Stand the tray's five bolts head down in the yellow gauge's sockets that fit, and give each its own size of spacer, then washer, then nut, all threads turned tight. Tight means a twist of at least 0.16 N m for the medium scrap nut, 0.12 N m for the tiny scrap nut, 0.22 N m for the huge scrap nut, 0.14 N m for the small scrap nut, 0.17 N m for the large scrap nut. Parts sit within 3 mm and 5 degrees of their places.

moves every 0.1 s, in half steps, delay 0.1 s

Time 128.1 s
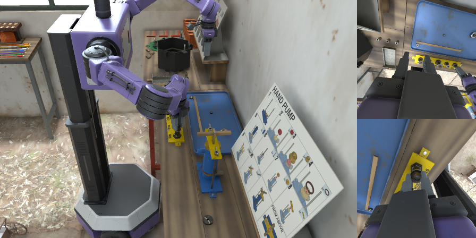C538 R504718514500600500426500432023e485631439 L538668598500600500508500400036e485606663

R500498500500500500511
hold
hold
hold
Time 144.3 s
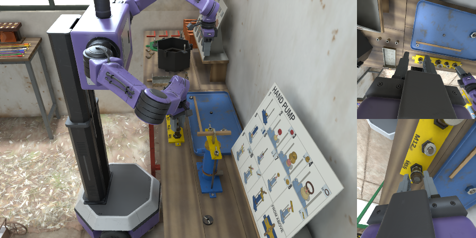C538 R504719514499600500575500567029e484634438 L538668598500600500509500400036e485606663

hold
R500500500501508498500
R500500500501544498500
R500500500500584500500e502496501
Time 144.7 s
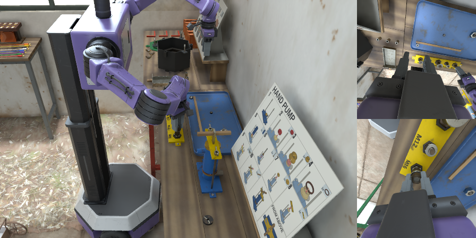C538 R504719514499600500573501568023e484635438 L538668598500600500509500400036e485606663

R500500500500616500500
R500500500499630502500e503498503
R500500500500634500500
R500500500500634500500e502498501
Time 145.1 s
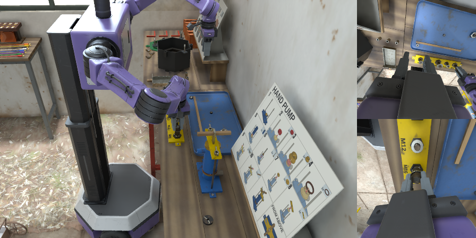C538 R504719514500600501598500518023e484634438 L538668598500600500509500400036e485606663

R500500500500634500500
R500500500499634502500e502502501
R500500500499634502500
R500500500499634502500
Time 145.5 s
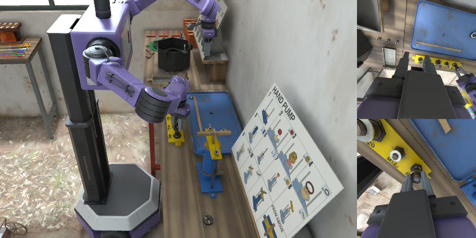C538 R504719514500600500583500444023e484633439 L538668598500600500509500400036e485606663

R498500499500634500500e500498500
R498500499500634500500
R498500499500634500500
R497500500500626500500e503494503
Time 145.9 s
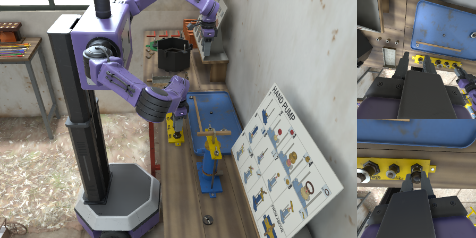C538 R504719514500600500521500402023e484633439 L538668598500600500509500400036e485606663

R497500500500592500500
hold
hold
hold
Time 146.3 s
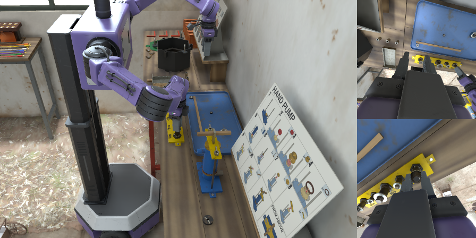C538 R504719514500600500466500406024e485632439 L538668598500600500508500400036e485606663

R500500500502506501500
hold
hold
hold
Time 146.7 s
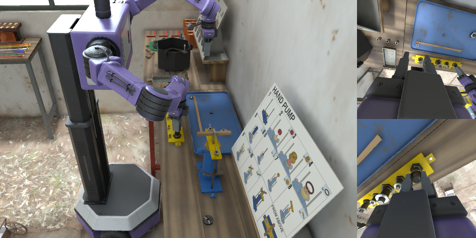C538 R504719514500600500464500407024e485632439 L538668598500600500508500400036e485606663

hold
hold
R502502501
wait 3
R500502500500502500517
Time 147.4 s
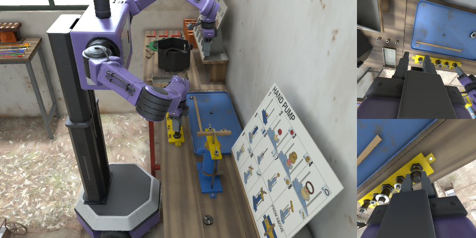C538 R504719514500600500463500407024e485632439 L538668598500600500508500400036e485606663

hold
hold
R500500500500502500500
R500496500
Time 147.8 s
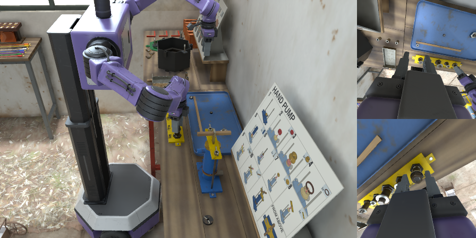C538 R504719514500600500463500407041e485632439 L538668598500600500509500400036e485606663

R503478500500500500500
R512458502500492500500e497482495
R547444506500468500500e506478505
R586446513500440500500e520482520
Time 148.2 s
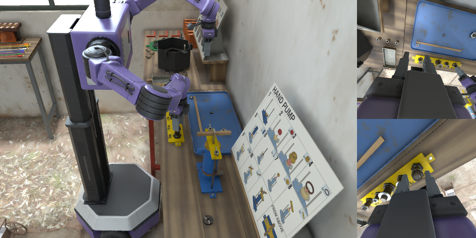C538 R505715514500600500465500406041e485631439 L538668598500600500509500400036e485606663

R629468518500414500500e538498542
R654496523500398500500e549514560
R664524523500390500500e554534575
R664542523501388498500e554546585
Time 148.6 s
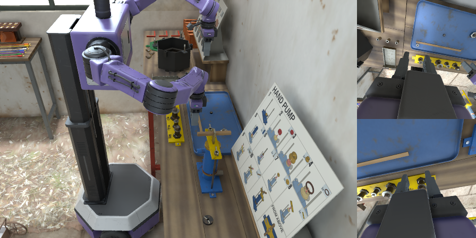C538 R526711517499600500512500401041e490629444 L538668598500600500509500400036e485606663

R655554521501392498500e547556590
R641560520501402498500e539560593
R609558517500424497500e526552580
R575552511500446497500e518542565
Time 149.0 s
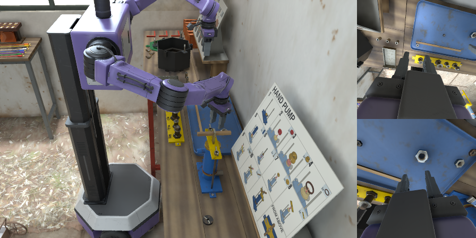C538 R549718520498600500562501421041e498638459 L538668598500600500509500400036e485606663

R543534505501470496500e509526536
hold
R506506500500496497500
hold
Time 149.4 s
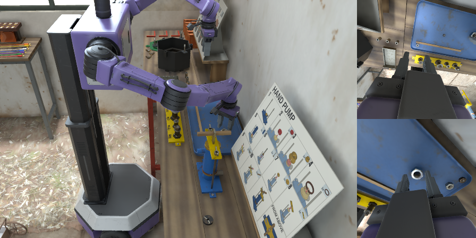C538 R559725521499600500579501438041e501643467 L538668598500600500508500400036e485606663

hold
hold
R500514500
R500526500501500498500
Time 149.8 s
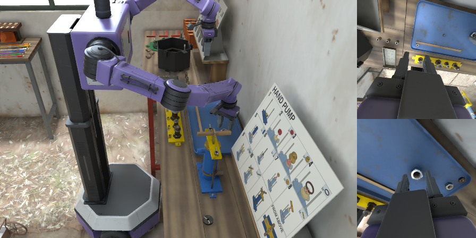C538 R559725521500600500579500438041e501643467 L538668598500600500509500400036e485606663

R500534500
R500530500
R500522500
R500514500
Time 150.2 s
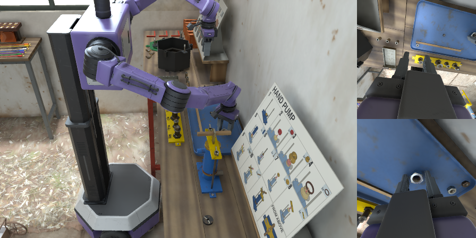C538 R559730521500600500579500438041e500645468 L538668598500600500509500400036e485606663

hold
R500502500498500499460
hold
hold
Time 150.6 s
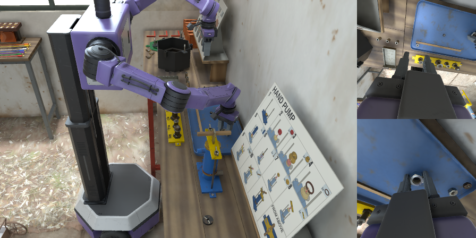C538 R559731521500600500579500439029e500646469 L538668598500600500509500400036e485606663

hold
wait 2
R489484504500480500500
R477468509500456500500e495492478
R456458518500418500500e492488467
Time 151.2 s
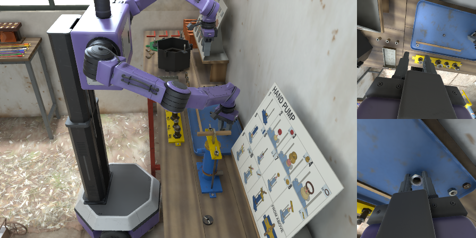C538 R558730522501600500582499443029e501645469 L539668598500600500509500400036e485606663

R438458526500386500500e489492464
R429462531500366500500e491494471
R425466533499358502500e489494473
R423470532499356502500e491498479
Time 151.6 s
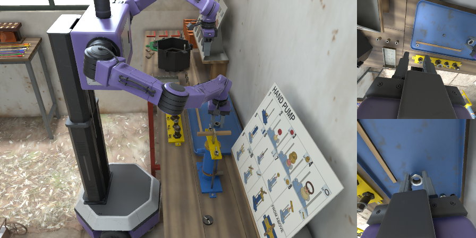C538 R548723526501600500600499503029e499644463 L538668598500600500509500400036e485606663

R423472532497354500500e491502482
R423474532498354499500e493502486
R422476533500354500500e495502490
R422476533499354502500e497502495
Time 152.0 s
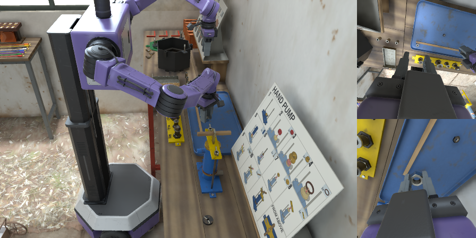C538 R536719531501600500565499576029e497644459 L538668598500600500509500400036e485606663

R422476533499356502500e498504499
R425478533499356502500e499508502
R425478533500356500500e499508502
R425480533500354500500e500508506
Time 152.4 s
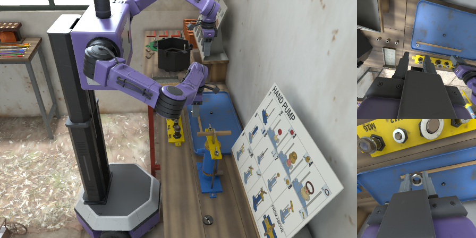C538 R523715537500600500487500599029e497644459 L538668598500600500509500400036e485606663

R423482532500354500500e502508510
R423484532499354502500e503514515
R425488533499358502500e504516520
R430496530499370502500e503520521
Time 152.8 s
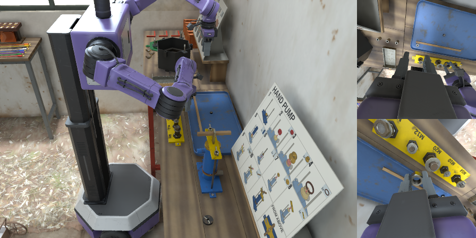C538 R510712543500600500417500556029e497646460 L538668598500600500509500400036e485606663

R442502525500390500500e502520520
R460504516500426500500
hold
hold
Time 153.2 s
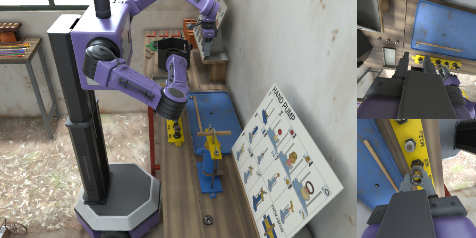C538 R501712547500600500400500500029e497649463 L538668598500600500509500400036e485606663

hold
hold
R502506501499500502500
R502514501
R500518500
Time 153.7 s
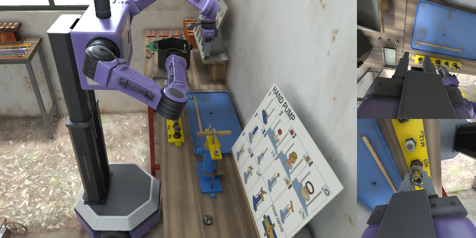C538 R501712547499600500400499497029e497649463 L538668598500600500508500400036e485606663

R500518500
hold
R498506499500508500500
R500502500500548500500e500500500
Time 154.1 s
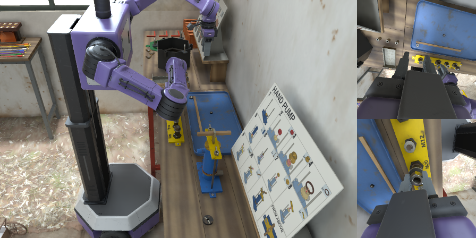C538 R501715547499600499400499497029e497650464 L538668598500600500509500400036e485606663

R500502500500596500500
R500502500500632500500e504490501
R500502500500646500500
R500502500500650500500e503490500
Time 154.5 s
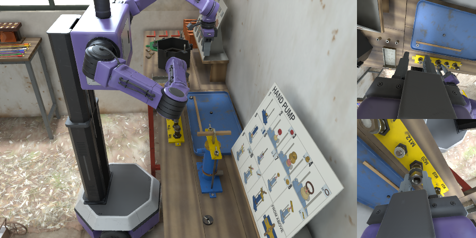C538 R501715547499600500412500548029e498649464 L538668598500600500509500400036e485606663

R500502500500650500500
R500502500500652500500e503490500
R500502500500652500500
R499502502500652500500e504488501
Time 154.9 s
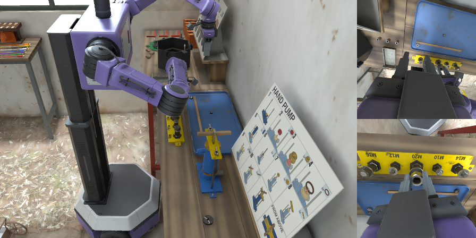C538 R501715547499600500480500598029e499646464 L538668598500600500509500400036e485606663

R499502502500650500500
R499502502500652500500e504488501
R500502500500652500500
R500502500501652498500e503490500
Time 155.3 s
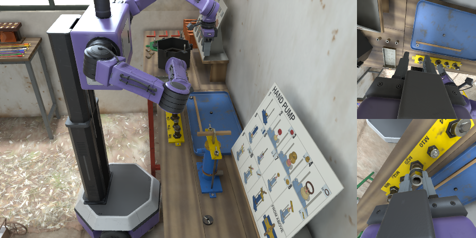C538 R501715547500600500562500578029e500644465 L538668598500600500508500400036e485606663

R500502500500652500500
R500502500500652500500e505488504
R502502501500652500500e506484508
R502502501500650500500e505488507
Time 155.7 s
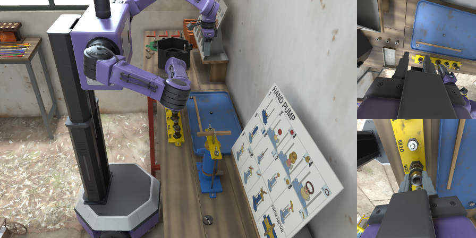C538 R501715547500600500600500502029e500641465 L538668598500600500509500400036e485606663

R500502500500650500500
R500502500501652498500e505484507
R500502500500652500500e505484507
R500502500500652500500e505484507
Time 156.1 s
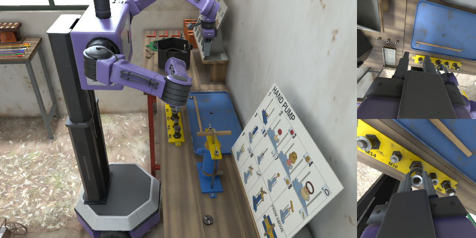C538 R501716547501600500566499425029e501638466 L538668598500600500509500400036e485606663

R500502500500652500500e505484510
R500502500500652500500
R500502500500644500500e504486508
R500502500500602500500
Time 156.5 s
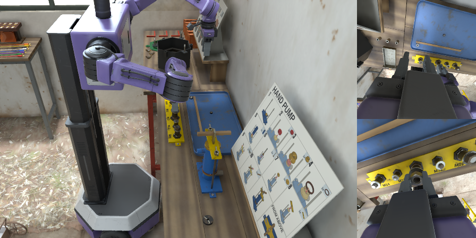C538 R501716547500600499485499401029e502635468 L538668598500600500509500400036e485606663

R500502500500556500500
hold
hold
hold
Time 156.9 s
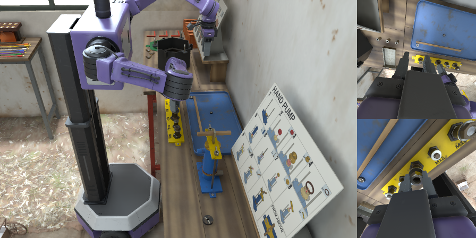C538 R501716547500600499453499412029e503633468 L538668598500600500508500400036e485606663

hold
R500502500500500500512
hold
hold
hold
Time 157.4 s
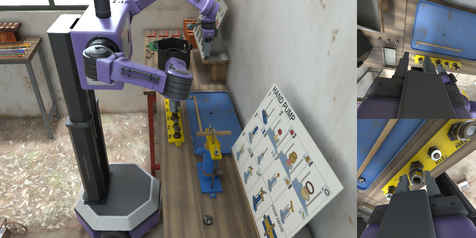C538 R501716547500600499452499412041e503634468 L538668598500600500509500400036e485606663

R500500500500474500500
R500500500500432500500e498508499
R500500500500392500500e497514495
R500500500500370500500e495520493
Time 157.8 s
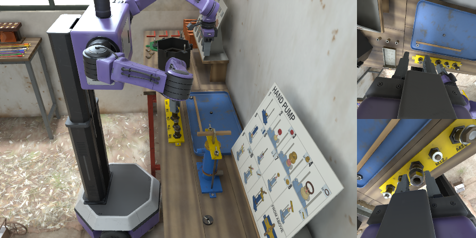C538 R501716547500600499464499407041e503634468 L538668598500600500509500400036e485606663

R500498500500364500500
R500498500500362500500e495518493
R500498500500360500500e494522492
R500500500500360500500
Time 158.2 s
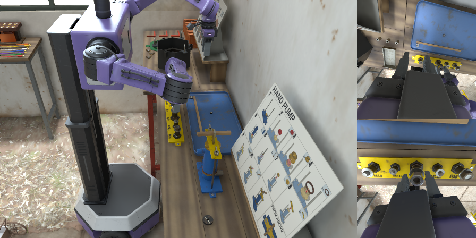C538 R501716547500600500538500407041e502636467 L538668598500600500509500400036e485606663

R500500500500360500500e495516496
R500500500500360500500e495516496
R500500500500360500500e494520495
R500500500500360500500
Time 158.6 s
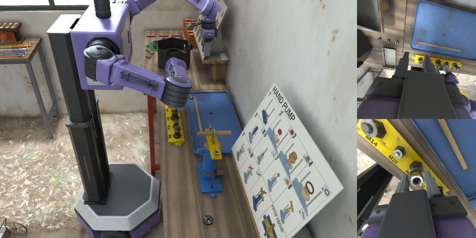C538 R501716547500600500593500463041e501640466 L538668598500600500509500400036e485606663

R498500499500360500500e494518495
R498500499500360500500
R500498500500360500500e494518495
R500500500500362500500
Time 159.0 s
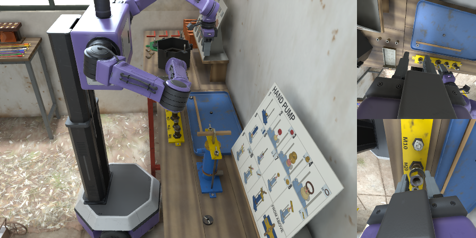C538 R501716547500600500591500542041e500642465 L538668598500600500509500400036e485606663

R500500500500362500500e494518498
R500500500501360498500e494518498
R500498500501360498500e493520496
R498500499501360498500
